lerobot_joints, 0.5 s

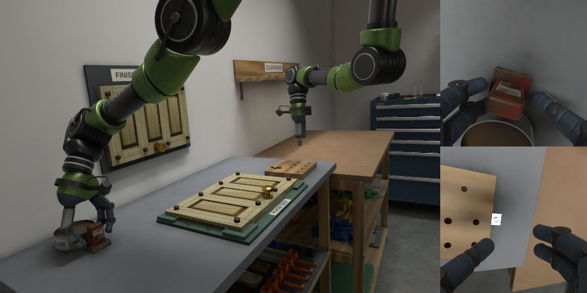R joints 34 -2 97 14 -110 44, 391 -439 102, 9 -33 -94, 23 -91 35, 42, tips 0 -30 145, 12 29 146, -12 29 147. L joints 7 35 30 -37 -72 -75, 604 341 25, -2 -8 -100, -15 99 -8, 44, tips 0 29 145, 12 -36 146, -12 -27 146. Torso joints 836. Base. Camera 3 678 320, 56 -81 -19, -83 -55 -9
{"right_j1.pos": 34.4, "right_j2.pos": -2.1, "right_j3.pos": 97.4, "right_j4.pos": 13.9, "right_j5.pos": -109.7, "right_j6.pos": 44.0, "right_grip.pos": 33, "right_thumb_x.pos": 0.0, "right_thumb_y.pos": -29.6, "right_thumb_z.pos": 145.1, "right_index_x.pos": 11.5, "right_index_y.pos": 28.9, "right_index_z.pos": 146.3, "right_middle_x.pos": -11.5, "right_middle_y.pos": 29.1, "right_middle_z.pos": 146.8, "left_j1.pos": 7.4, "left_j2.pos": 34.8, "left_j3.pos": 30.4, "left_j4.pos": -37.5, "left_j5.pos": -71.7, "left_j6.pos": -75.2, "left_grip.pos": 35, "left_thumb_x.pos": 0.0, "left_thumb_y.pos": 28.8, "left_thumb_z.pos": 145.0, "left_index_x.pos": 11.5, "left_index_y.pos": -36.3, "left_index_z.pos": 146.3, "left_middle_x.pos": -11.5, "left_middle_y.pos": -27.2, "left_middle_z.pos": 146.2, "t1.pos": 836.2, "forward.pos": 0.0, "left.pos": 0.0, "turn_left.pos": 0.0}

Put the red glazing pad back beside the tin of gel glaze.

{"right_j1.pos": 34.4, "right_j2.pos": -2.1, "right_j3.pos": 97.5, "right_j4.pos": 14.0, "right_j5.pos": -109.7, "right_j6.pos": 44.0, "right_grip.pos": 33, "right_thumb_x.pos": 0.0, "right_thumb_y.pos": -30.2, "right_thumb_z.pos": 145.1, "right_index_x.pos": 11.5, "right_index_y.pos": 29.5, "right_index_z.pos": 146.2, "right_middle_x.pos": -11.5, "right_middle_y.pos": 29.2, "right_middle_z.pos": 146.8, "left_j1.pos": 7.4, "left_j2.pos": 29.9, "left_j3.pos": 44.6, "left_j4.pos": -36.0, "left_j5.pos": -79.2, "left_j6.pos": -81.0, "left_grip.pos": 37, "left_thumb_x.pos": 0.0, "left_thumb_y.pos": 32.0, "left_thumb_z.pos": 145.0, "left_index_x.pos": 11.5, "left_index_y.pos": -31.1, "left_index_z.pos": 146.3, "left_middle_x.pos": -11.5, "left_middle_y.pos": -30.7, "left_middle_z.pos": 146.0, "t1.pos": 836.3, "forward.pos": 0.0, "left.pos": 0.1, "turn_left.pos": 0.0}
